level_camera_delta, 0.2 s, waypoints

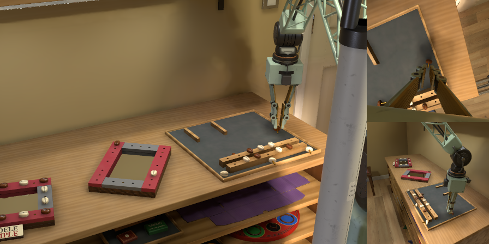R 365 843 1773, 0 100 0, 100 0 1, 13. Camera 1681, 0 43 90, 100 -1 0

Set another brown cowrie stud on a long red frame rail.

R500502500500500500499
